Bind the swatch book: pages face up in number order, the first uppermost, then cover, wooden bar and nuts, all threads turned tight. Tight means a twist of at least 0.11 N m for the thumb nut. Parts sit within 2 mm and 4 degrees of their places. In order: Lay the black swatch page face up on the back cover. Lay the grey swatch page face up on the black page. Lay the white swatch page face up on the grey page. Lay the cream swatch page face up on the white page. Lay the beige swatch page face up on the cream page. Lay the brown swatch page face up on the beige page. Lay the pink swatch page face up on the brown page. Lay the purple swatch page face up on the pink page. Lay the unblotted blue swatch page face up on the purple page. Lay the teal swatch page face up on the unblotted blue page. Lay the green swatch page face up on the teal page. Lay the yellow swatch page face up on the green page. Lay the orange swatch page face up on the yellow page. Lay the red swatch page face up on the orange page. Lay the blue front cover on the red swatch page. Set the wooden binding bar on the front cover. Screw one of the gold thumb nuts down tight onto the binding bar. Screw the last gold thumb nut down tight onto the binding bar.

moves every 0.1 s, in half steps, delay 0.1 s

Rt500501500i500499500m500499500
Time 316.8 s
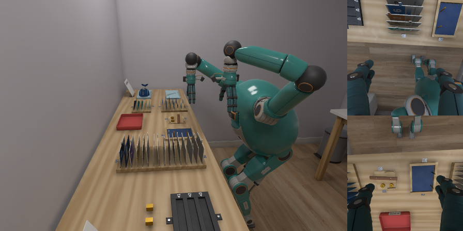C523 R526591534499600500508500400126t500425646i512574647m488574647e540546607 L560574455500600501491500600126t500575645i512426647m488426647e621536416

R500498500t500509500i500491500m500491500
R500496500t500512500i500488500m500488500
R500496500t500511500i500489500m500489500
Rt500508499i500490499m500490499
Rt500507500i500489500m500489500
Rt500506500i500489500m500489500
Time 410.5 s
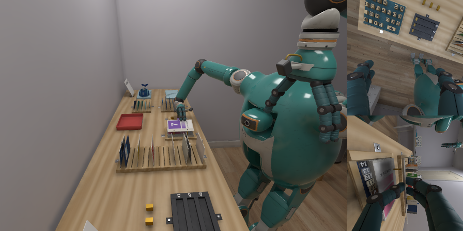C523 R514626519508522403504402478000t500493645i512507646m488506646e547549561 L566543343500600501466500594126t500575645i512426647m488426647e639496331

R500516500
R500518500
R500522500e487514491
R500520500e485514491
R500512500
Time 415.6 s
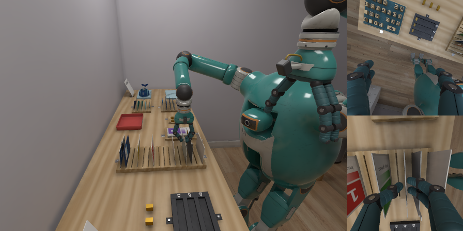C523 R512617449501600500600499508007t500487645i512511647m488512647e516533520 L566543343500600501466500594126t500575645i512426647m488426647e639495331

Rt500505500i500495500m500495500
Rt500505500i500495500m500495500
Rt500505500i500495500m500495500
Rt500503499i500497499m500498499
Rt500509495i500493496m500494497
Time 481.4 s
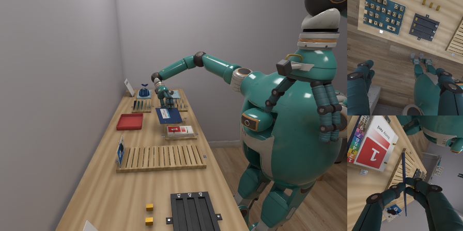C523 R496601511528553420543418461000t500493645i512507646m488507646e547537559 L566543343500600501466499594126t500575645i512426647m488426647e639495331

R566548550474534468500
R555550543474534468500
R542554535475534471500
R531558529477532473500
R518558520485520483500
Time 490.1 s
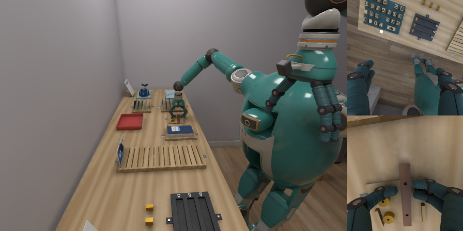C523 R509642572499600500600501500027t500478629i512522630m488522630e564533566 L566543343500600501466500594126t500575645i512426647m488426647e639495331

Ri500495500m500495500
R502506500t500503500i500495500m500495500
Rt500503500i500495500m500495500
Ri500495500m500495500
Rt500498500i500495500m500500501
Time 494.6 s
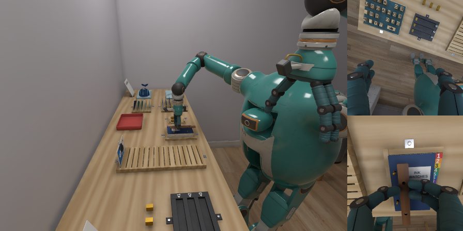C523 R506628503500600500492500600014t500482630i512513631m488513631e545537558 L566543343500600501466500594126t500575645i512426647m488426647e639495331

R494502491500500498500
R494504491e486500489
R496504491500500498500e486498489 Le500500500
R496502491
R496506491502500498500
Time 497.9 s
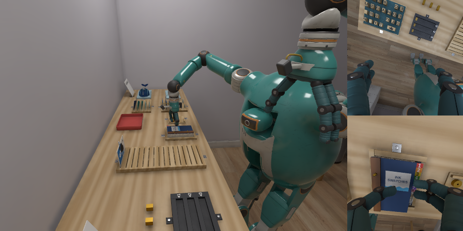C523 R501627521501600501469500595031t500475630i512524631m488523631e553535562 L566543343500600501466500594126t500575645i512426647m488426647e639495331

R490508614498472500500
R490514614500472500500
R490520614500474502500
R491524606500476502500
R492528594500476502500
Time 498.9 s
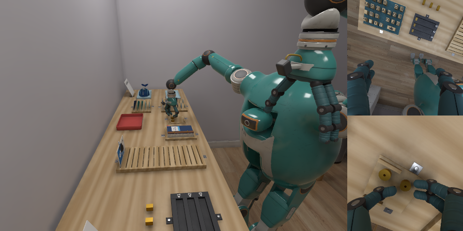C523 R497638566501600500439500579031t500475630i512524631m488523631e558535564 L566543343500600501466500594126t500575645i512426647m488426647e639495331

hold
R502502500
R504512501500502502500
R506522501
R504522499500502500500
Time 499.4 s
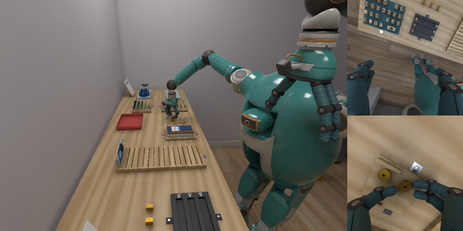C523 R498640566500600500439500579031t500475630i512524631m488523631e558536564 L566543343500600501466500594126t500575645i512426647m488426647e639495331

R502516500t500505500i500496500m500495500
R500508500t500506500i500495500
Ri500495500m500495500
Rt500503500i500495500m500495500
R500502500t500502500i500495500m500495500
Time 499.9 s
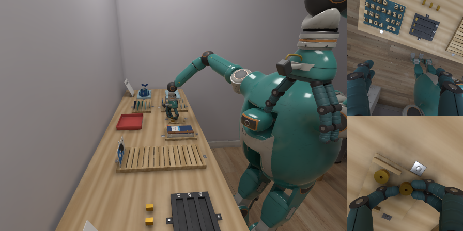C523 R498642566500600500440500580020t500481630i512519631m488518631e557536564 L566543343500600501466500594126t500575645i512426647m488426647e639495331

Rt500502500i500495500m500495500
Rt500499500i500499500m500499500
Rt500501498i500499499m500499499
Rt500503497i500498498m500498498
hold
R500498500t500504499i500496499m500496499
R500488500t500504499
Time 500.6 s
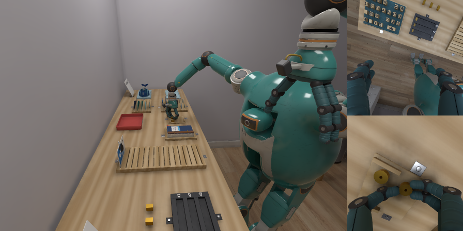C523 R498642566500600500440500580017t500482628i512517630m488516630e557536564 L566543343500600501466500594126t500575645i512426647m488426647e639495331

R499472496500494500500
R500454471500470500500
R499442445500444500500
R498448418500426500500t500503499
R499462402500418500500
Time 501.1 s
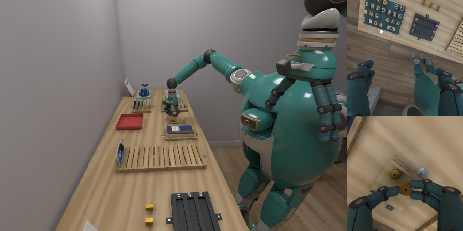C523 R498631558500600500419499559017t500482629i512516631m488515631e561532565 L566543343500600500466500594126t500575645i512426647m488426647e639495331

R497474391498418500500
R498484385498422500500
R499492384500424500500
R498498385500426500500
R498504387498426498500e442516472
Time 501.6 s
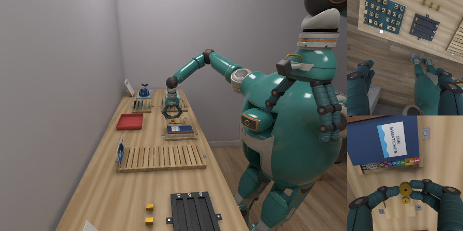C523 R497626526499600501401499486017t500482629i512516631m488515631e553535562 L566543343500600500466500594126t500575645i512426647m488426647e639495331

R497508393498430498500e438510465
R496510409498444500500
R500514429498462500500
R500508459498482500500
R500502488
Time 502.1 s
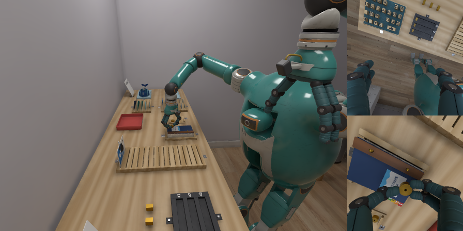C523 R496629501500600500421500438017t500482629i512516631m488515631e539538554 L566543343500600500466500594126t500575645i512426647m488426647e639495331

hold
hold
R500500500500500500500t500502499
R502500498
R510504490
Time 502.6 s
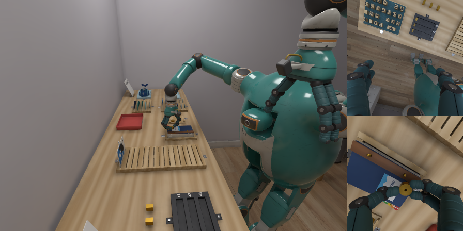C523 R496629501500600500421500438017t500481629i512516631m488515631e539538554 L566543343500600501466500594126t500575645i512426647m488426647e639495331

R516506481
R516508483
R511506488
R505508495
R500508498
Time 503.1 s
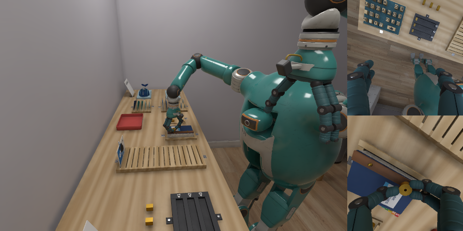C523 R500631497500600500421500438017t500481629i512516631m488515631e538539553 L566543343500600501466500594126t500575645i512426647m488426647e639495331

R500508500
R500506500
R500504500
hold
Rt500504499
hold
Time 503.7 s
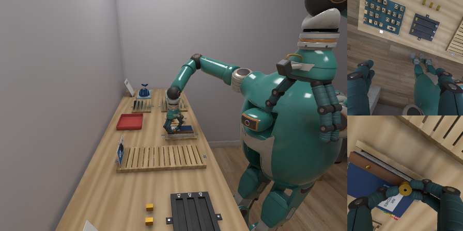C523 R500632497500600500421500438017t500481629i512516630m488515630e538540552 L566543343500600501466500594126t500575645i512426647m488426647e639495331

R502502502502508500500t500505498i500496498m500496498
R502502502502546500500t500506498i500495498m500495498
R502502502502588500500
R502500502500608500500
R502500502500612500500i500494497
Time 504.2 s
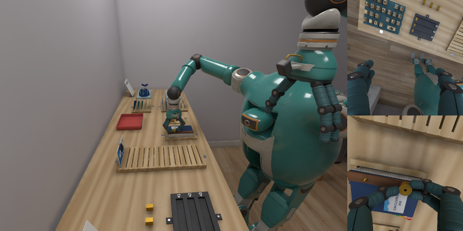C523 R500632497500600500401500489017t500481629i512516631m488515631e538540553 L566543343500600501466500594126t500575645i512426647m488426647e639495331

R502502502502612500500e498496498
R502502500502612500500
R502500500502610500500
R502500500502610500500
R502502500502612500500
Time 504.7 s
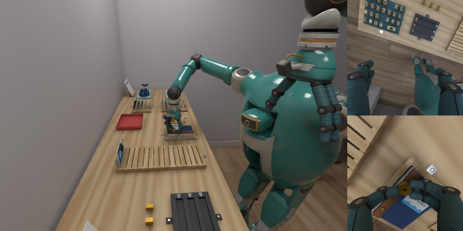C523 R500632497500600501441499581017t500481630i512516630m488514631e538540553 L566543343500600501466500594126t500575645i512426647m488426647e639495331

R502500500502612500500
R502500500502610500500e500494500
R502502500502610502500
R500502500502612502500
R500500500500612500500
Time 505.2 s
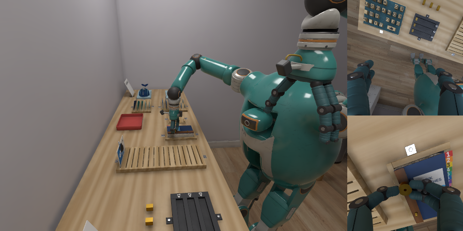C523 R500632496499600501541500591016t500481629i512515630m488514630e537540552 L566543343500600501466500594126t500575645i512426647m488426647e639495331

R500500500500610500500
R500502500502610500500e500494500
R500502502502610500500
R500500502502612500500
R500502502502612500500
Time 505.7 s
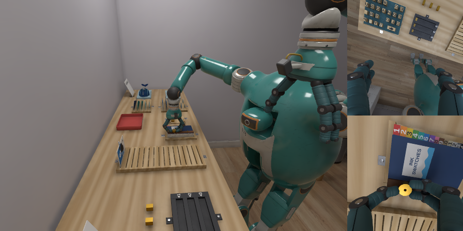C523 R500632496500600500600500509017t500481630i512515630m488514631e537540552 L566543343500600501466500594126t500575645i512426647m488426647e639495331

R500502502502610502500
R500502502502610502500
R500502502502612500500e496498497
R500502502502612500500
R500502502502610500500t500505498i500496498m500496498
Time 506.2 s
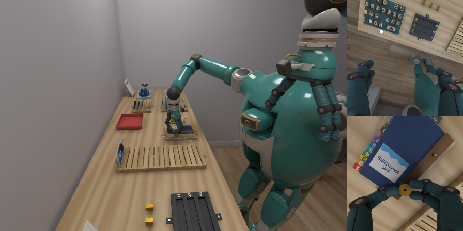C523 R500632496500600501557501418017t500481630i512515630m488515630e537540552 L566544343501600501466500594126t500575645i512426647m488426647e639496331

R500500502502610502500t500502500i500499500m500499500
R502502502502596502500t500499500i500501500m500501500
R502502502500518500500t500498500i500502500m500502500e500494498
R500502500498432498500t500496500i500503500m500503500
R498498498498394500500i500503500
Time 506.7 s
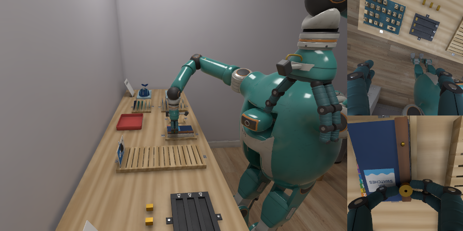C523 R500632497500600500525500403021t500479630i512518631m488517631e537540552 L566543343500600500466500594126t500575645i512426647m488426647e640495331

R500500500498388500500t500499500m500502500
R498496500498386500500i500502500m500503500
R500498498498386500500
R500498498498388500500e498496498
R500498500500388500500
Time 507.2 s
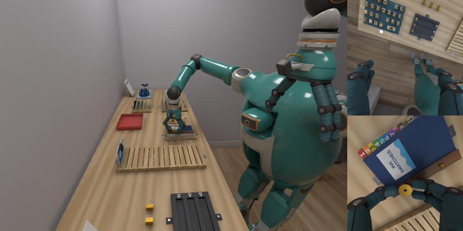C523 R500632496500600500597500476025t500478630i512520631m488520631e537540552 L566543343500600500466500594126t500575645i512426647m488426647e639495331

R500500498500386500500
R502500498498388500500
R502500498498388498500
R502500500498386498500e498496498
R502500500498386500500
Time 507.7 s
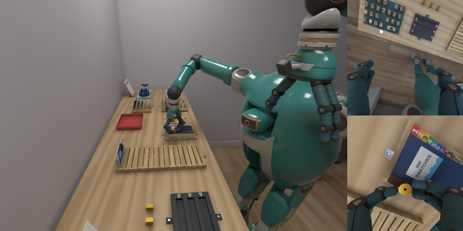C523 R500632496500600500567500574025t500478630i512520631m488521631e537540552 L566543343500600501466500594126t500575645i512426647m488426647e639495331

R500500500498388500500
R502502502500388500500
R502500502498388500500
R502500502498386500500e502496500
R502500500498386500500
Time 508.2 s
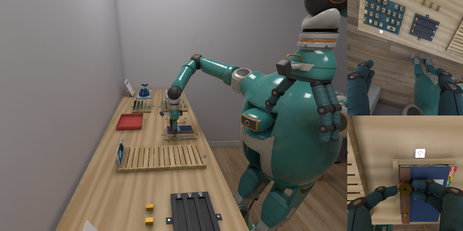C523 R500632497500600500467500594025t500478630i512520631m488521631e538540553 L566543343500600501466500594126t500575645i512426647m488426647e639495331

R500500500498388500500
R500500502500388498500
R500500502500386500500
R500502502498386500500t500505500i500496500m500495500e498496498
R500502502498388498500t500506500i500495500
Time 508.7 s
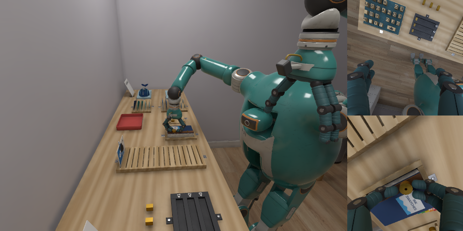C523 R500632497499600500401499516024t500479630i512520631m488520631e538540553 L566543343500600500466500594126t500575645i512426647m488426647e639495331

R498502500498388498500i500495500m500495500
R498500502498388500500t500504500i500500499m500495500
R500502502498402500500t500498499i500500499m500495499
R500502500500482500500t500499498i500498499m500499499
R500500498502568500500t500501498i500495499m500499499
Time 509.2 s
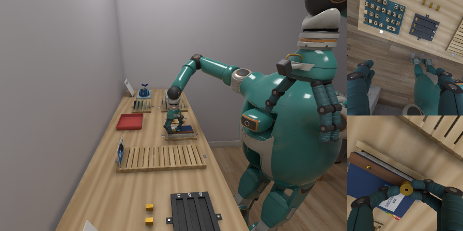C523 R500632497500600500418500443018t500482630i512518631m488514631e538540553 L566543343500600501466500594126t500575645i512426647m488426647e639496331

R502500498502606500500t500503498m500498499e498494498
R502500500502612500500t500504499i500496499
R502500500502612500500t500504498m500496498
R502500500502614502500i500496498
R502500500502614502500t500504498i500495498m500496498
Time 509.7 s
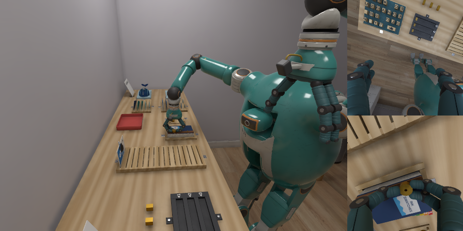C523 R500632497500600501409499542015t500483629i512516631m488514630e538540553 L566543343500600501466500594126t500575645i512426647m488426647e639495331

R502500500502612500500t500505498
R500500500500612500500t500506498i500494498m500495498e498498498
R500500500502614502500
R500500500502614502500
R500500500502614500500
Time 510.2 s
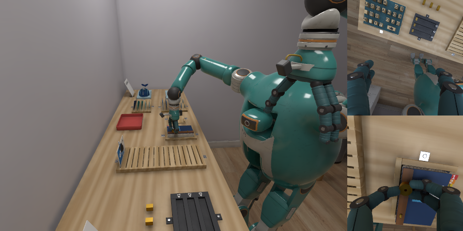C523 R500632496499600501494499600014t500483629i512516631m488513630e537540553 L566543343500600501466500594126t500575645i512426647m488426647e639496331

R500500500500614500500e498498498
R500500500502612500500
R500500500502612500500
R498500502502614502500
R498500502502614502500
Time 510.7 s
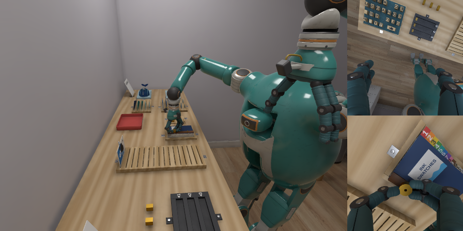C523 R500632496500600501585500553014t500483629i512516631m488513631e537541552 L566543343500600501466500594126t500575645i512426647m488426647e639496331

R500500502502612500500e498496498
R500500502500614500500
R500500502502614500500
R500500502502612500500
R500500502502612502500
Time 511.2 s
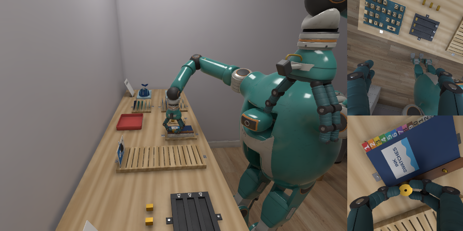C523 R500632496500600501587500451014t500483629i512516631m488513631e537541552 L566543343500600501466500594126t500575645i512426647m488426647e639495331

R499500504502614502500e502494500
R501500504500614500500t500504498i500496498m500496498
R502500502500614500500t500501499i500498499m500498499
R502500502502606500500t500499500i500501500m500501500
R502500502502564500500t500498500i500502500m500502500
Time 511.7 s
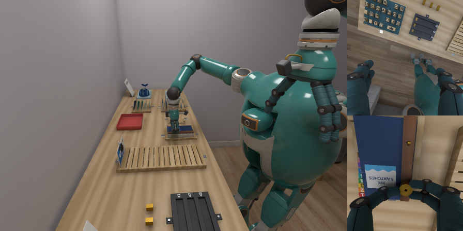C523 R500632497500600500500500400016t500482629i512517631m488514631e537540553 L566543343500600501466500594126t500575645i512426647m488426647e639495331

R500500502500522500500t500496500i500503500m500503500
Rt500496501i500504500m500503500
Rt500498500m500503500
hold
R500500498500492500500m500503500
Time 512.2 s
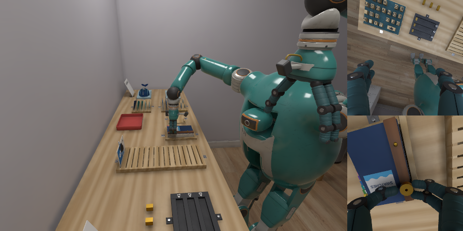C523 R500632497500600500490500400024t500479629i512521631m488518631e538540553 L566543343500600500466500594126t500575645i512426647m488426647e639495331

R500500498500452500500
R500500498498410500500i500499499
R498500498498392500500e498494498
R498498498498388500500
R498496498498386500500
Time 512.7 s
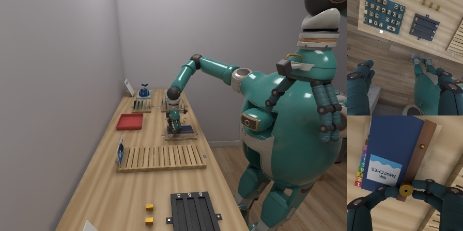C523 R499632497500600500563500422025t500479629i512520630m488521631e537540552 L566543343500600501466500594126t500575645i512426647m488426647e640495331

R500498498500386500500
R500498498500388500500
R502500498498388498500
R502500500498386498500e498496498
R502500500498386500500
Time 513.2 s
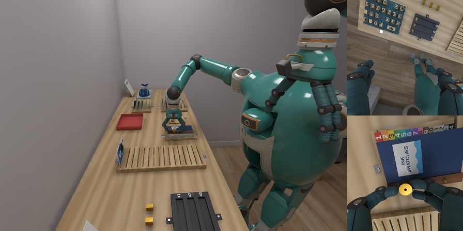C523 R500632496500600500598500519025t500479629i512520630m488521631e537540552 L566543343500600500466500594126t500575645i512426647m488426647e639495331

R502500498498388500500
R502500500498388500500
R502500500498386500500
R502500500498386500500e498498498
R502500500500388500500
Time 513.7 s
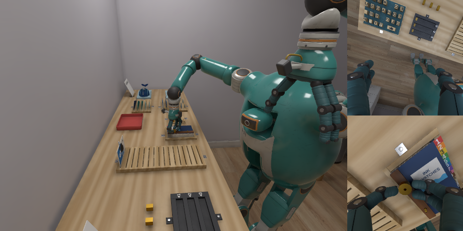C523 R500632496500600500530500595025t500479629i512520630m488521631e538540553 L566543343500600500466500594126t500575645i512426647m488426647e639496331

R502500500500388500500
R500498502498386500500
R500500502498386498500
R500500502498388498500e498494498
R500502502498388500500
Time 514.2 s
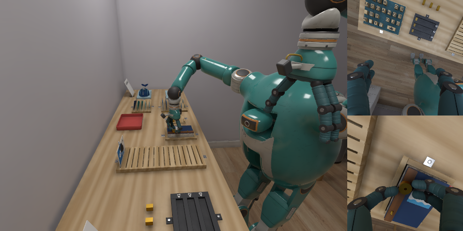C523 R500632497500600500431500572025t500479629i512520630m488521631e538540553 L566543343500600501466500594126t500575645i512426647m488426647e639496331

R500502502498388500500
R500502502498386500500t500504500i500496500m500495499
R498502502498386500500t500505500i500495500
R500502502500388500500m500495499
R500502500500388500500t500498500i500501500m500495500e497494495
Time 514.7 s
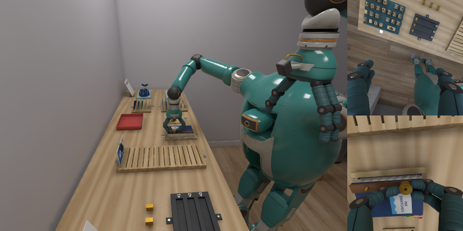C523 R500632497499600500404499474018t500482630i512518631m488516630e538540553 L566543343500600501466500594126t500575645i512426647m488426647e639496331

R498500500498402498500t500498500m500495500
R500500500500482498500t500501499i500497499m500499500
R504504501502568500500t500505498i500495498m500499498
R502500500502606502500t500507497i500493498m500497498
R502498498500612502500t500505497m500496498
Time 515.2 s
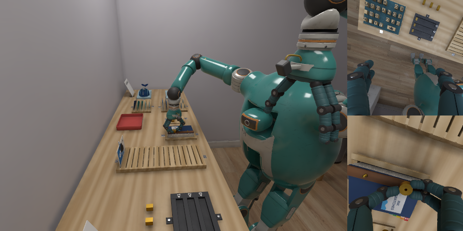C523 R500632497500600501402500479016t500482629i512517630m488514630e538540553 L566543343500600501466500594126t500575645i512426647m488426647e639495331

R500500498500612500500t500506497i500494498
R500500498502614500500m500496498
R500498498502614500500e498494498
R500500498502614500500
R498500498502614500500
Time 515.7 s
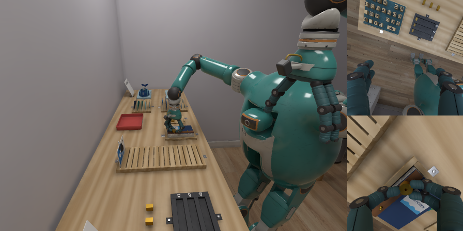C523 R501632497500600500435500576015t500483629i512516631m488513630e537540552 L566543343500600501466500594126t500575645i512426647m488426647e639495331

R498500500502612502500
R498500500502612502500
R498500500502614500500
R498500502502614500500e498492498
R498500502502614502500
